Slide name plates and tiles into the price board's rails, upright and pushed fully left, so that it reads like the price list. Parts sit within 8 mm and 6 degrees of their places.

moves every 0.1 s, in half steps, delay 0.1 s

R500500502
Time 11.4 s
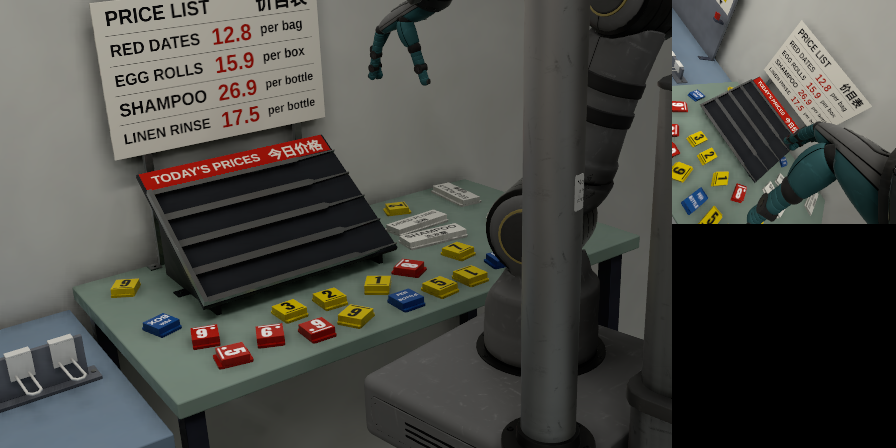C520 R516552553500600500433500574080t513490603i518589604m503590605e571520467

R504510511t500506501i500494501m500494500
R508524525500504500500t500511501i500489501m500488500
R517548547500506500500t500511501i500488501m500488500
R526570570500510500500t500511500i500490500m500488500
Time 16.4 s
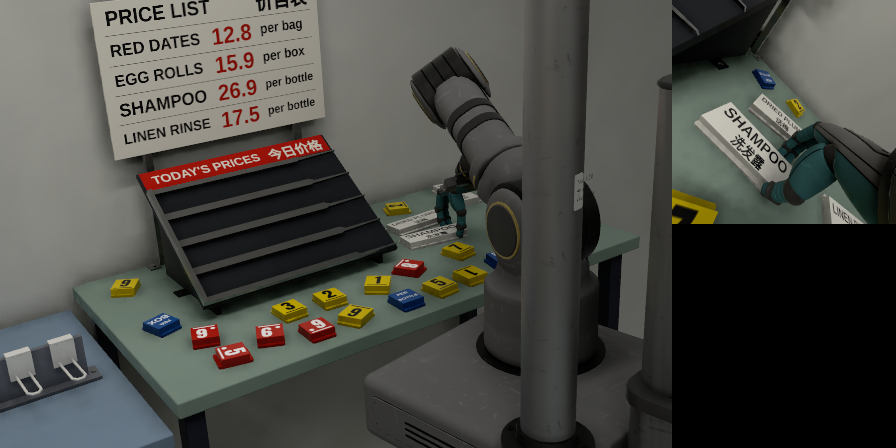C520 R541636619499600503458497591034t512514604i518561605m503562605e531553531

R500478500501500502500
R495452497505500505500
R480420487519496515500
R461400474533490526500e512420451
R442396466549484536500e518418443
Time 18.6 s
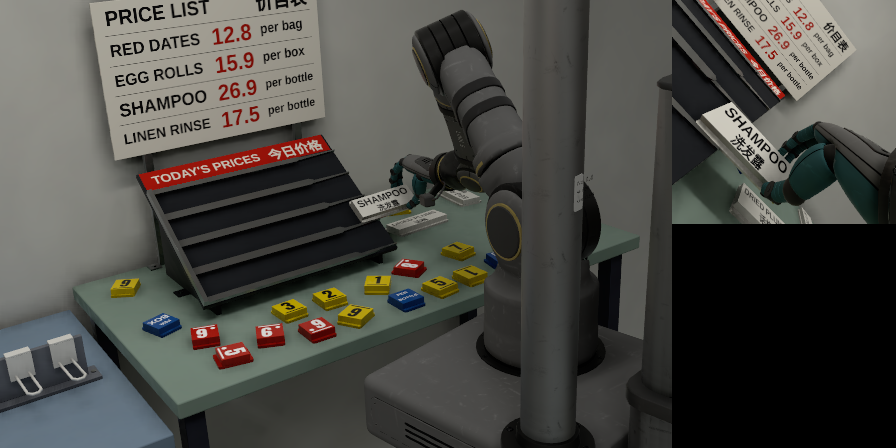C520 R519617615469580552454440566034t513514605i517561605m503561605e530540521

R445500464500500500500
R445500464496500507500t500521495i500486497
R443500464494498509500
R441502463494498509500
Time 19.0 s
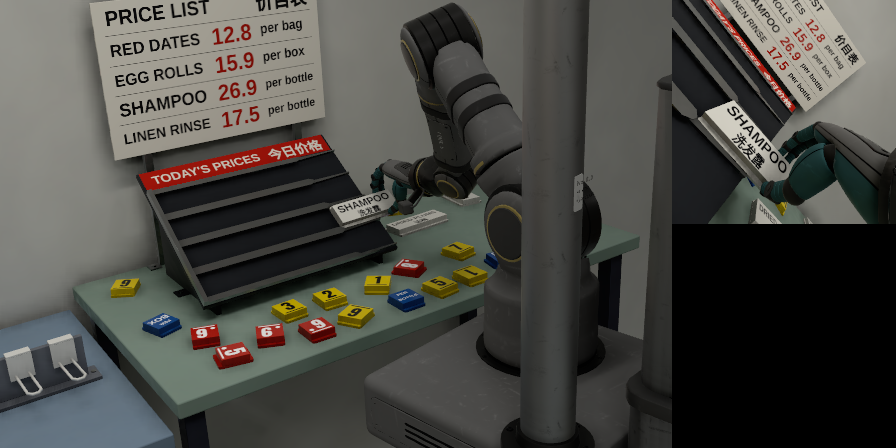C520 R509617608471580553453440565034t513514605i517561605m503561605e527537516

R437504462494498507500
R433504461496496507500
R444504466497496503500
R453504472
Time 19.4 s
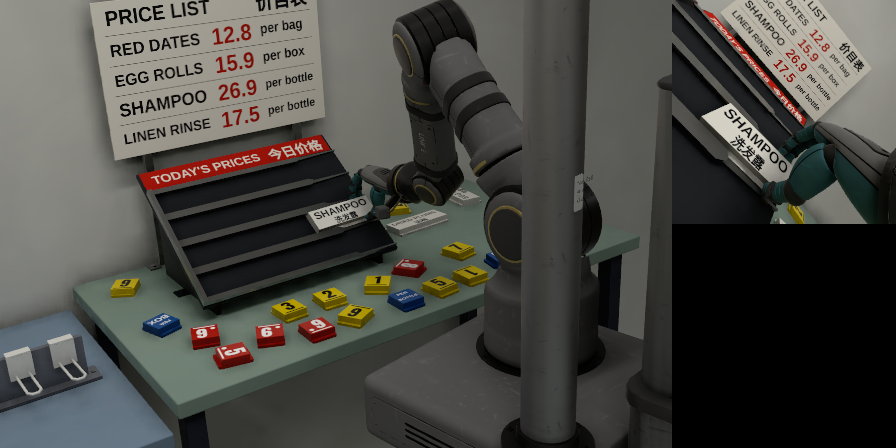C520 R500617602468580551456440566034t511515604i518562605m503562605e524535513

R464504479
hold
hold
Rt506520495
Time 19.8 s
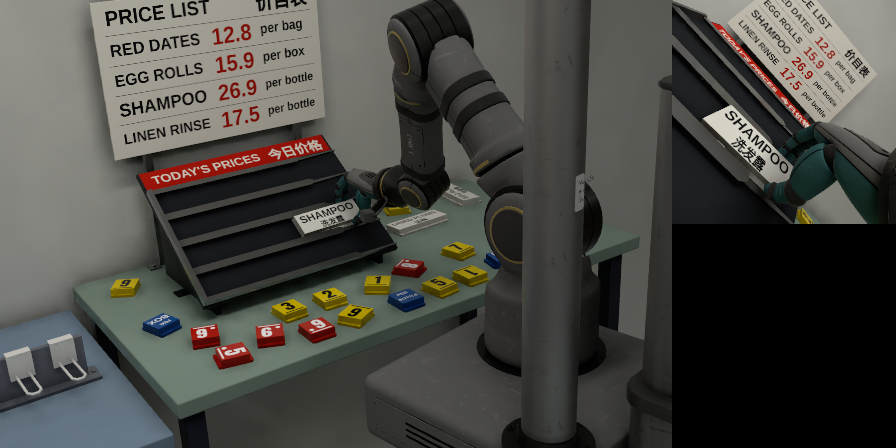C520 R494617598467580550456440567034t510515604i517562605m503562605e523534511

hold
hold
R489502495t503510499i500492499m500495499
R489502495t499500500i500500501m499500500
R487502493t499499500i500501500m500501500
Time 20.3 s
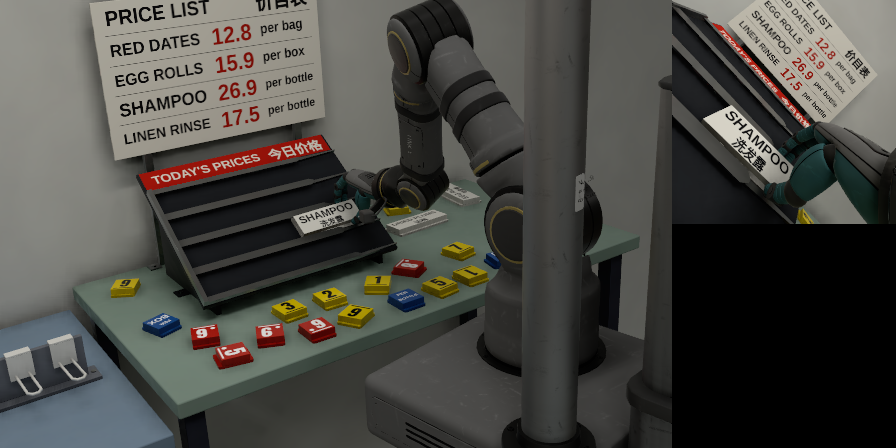C520 R493617598466580550456440567034t509515604i517562606m503562605e522534510

R491498494t501498500i500502500m500502500
R496488491t503497500i500502499m501502500
R504472491t502498500i500502499m500503500
R509446490t502492501i500508500m500508500
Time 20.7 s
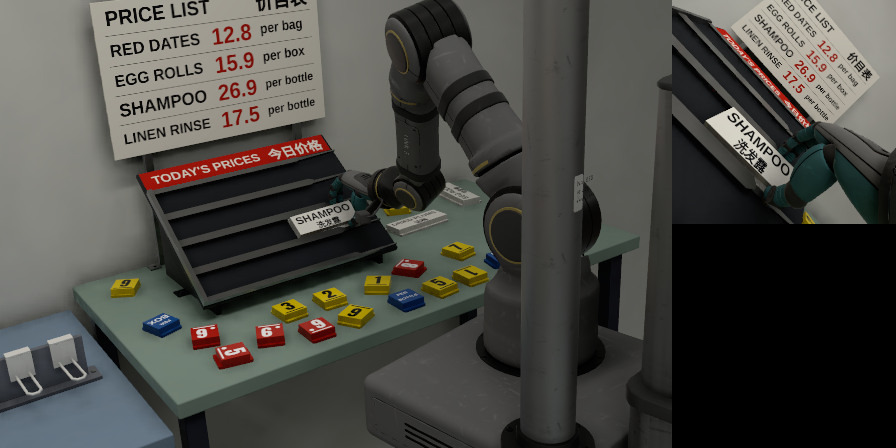C520 R491617596466580549455440566039t508512604i517564606m503564605e522533509

R506428493t503493501i500508500m500508500
R505422497t503495501
R502430500t502499500
R502454500m501501500
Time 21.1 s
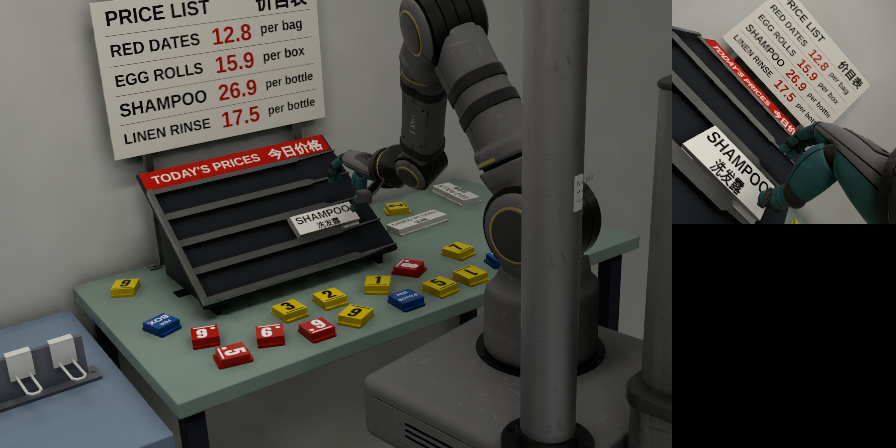C520 R492606595466580549455440566054t511506605i517572606m503572605e527527503

R500476500
Rt501500500
hold
hold
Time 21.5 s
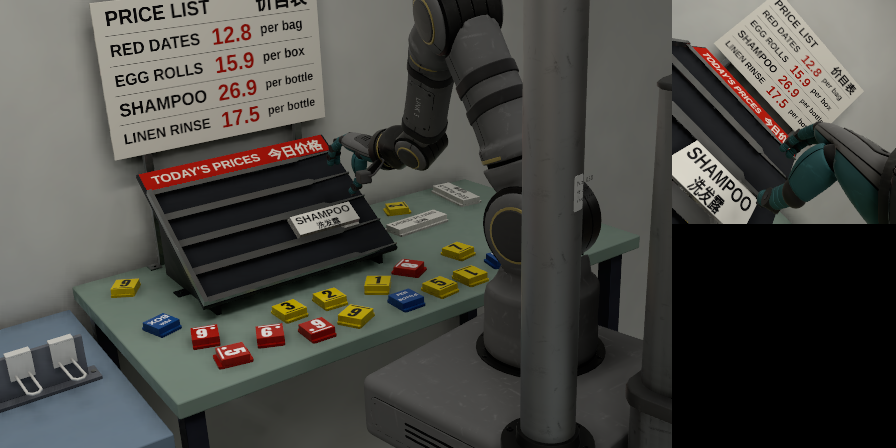C520 R493600595466580549455440566054t512506605i517572605m504573605e530525500

hold
B504494497
B509483492
B516471486
B522461481
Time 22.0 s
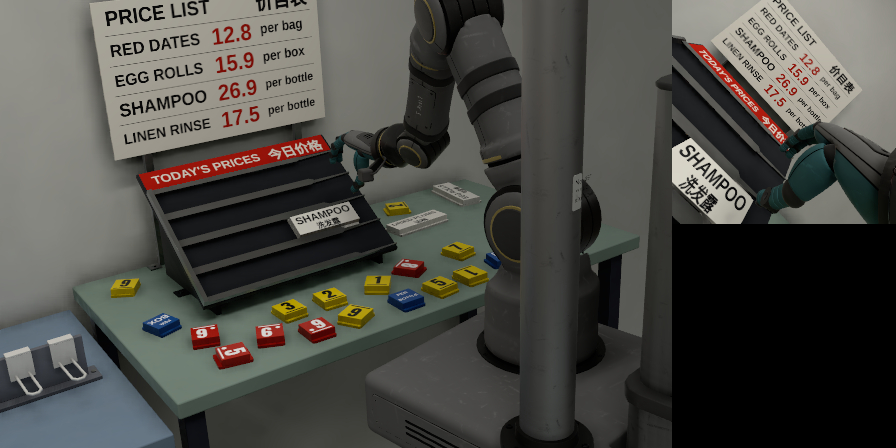C520 R494600596466580550455440566054t513506605i517572605m504573605e531525504

B526453477
B529447474
B530445473
B529445473
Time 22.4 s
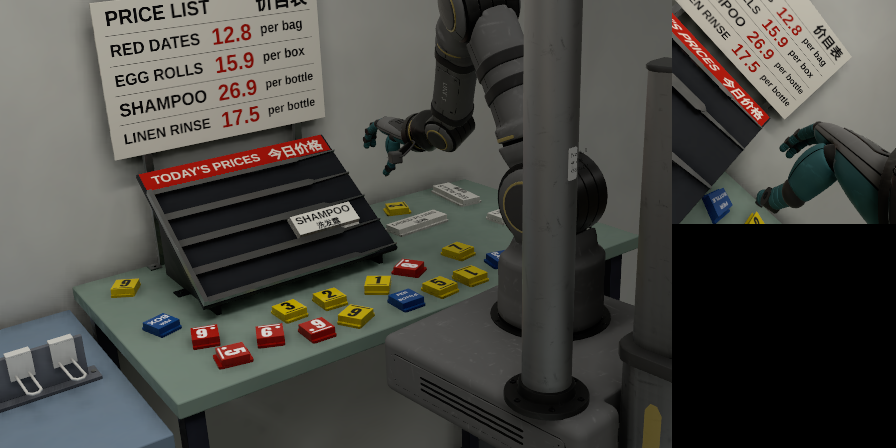C520 R511600624470580552460440569054t513506605i517572605m504573605e542525526

B527448475
B525455478
B521464482
B515474487
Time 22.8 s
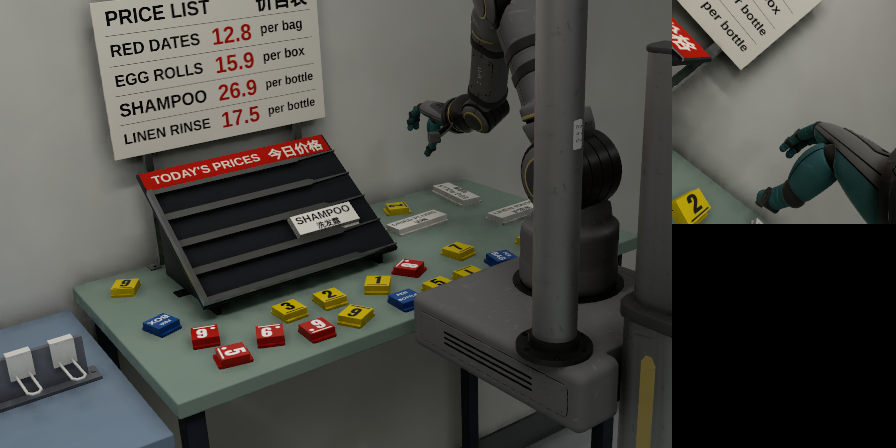C520 R532600651474580554466440572054t513506605i517572605m504573605e555525551

B507486493
hold
hold
hold
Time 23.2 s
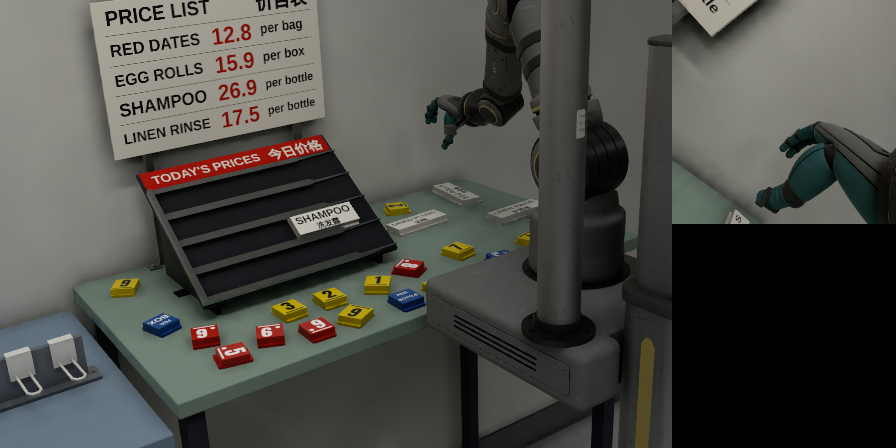C520 R540600659475580554468440573054t513506605i517573605m504573605e560525559

hold
hold
hold
R488512499490502498500
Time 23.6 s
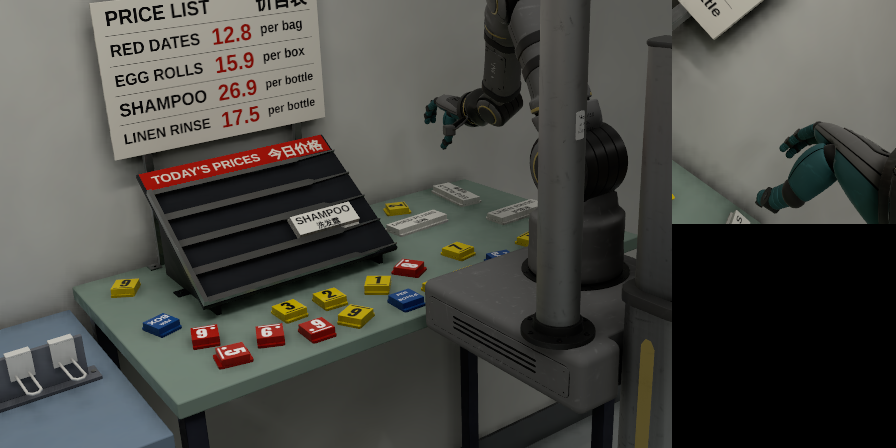C520 R539600659475580555467440573054t513506605i517573605m504573605e560525559

R473526500479506495500
R451548499461512491500
R435568499448516485500e464518512
R424584498439522481500e460528528
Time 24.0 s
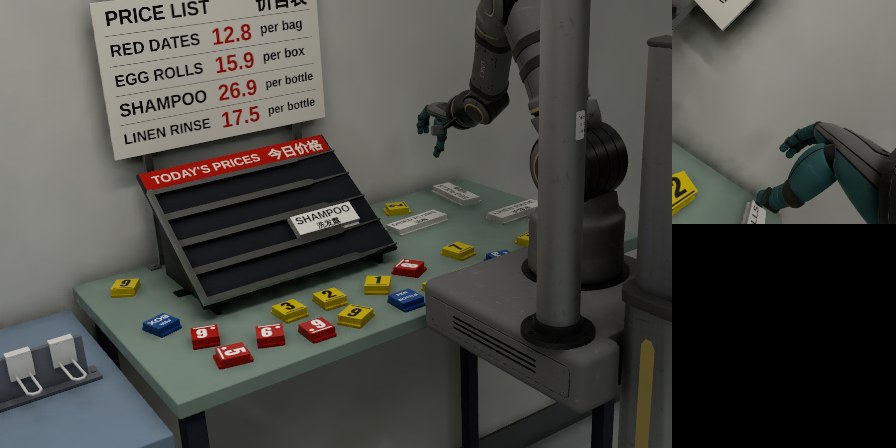C520 R536604658479586546468449580054t513506605i517573605m504573605e558525559

R422592500439524479500
R430592500445526479500
R440590500453524481500
R457578498468516488500
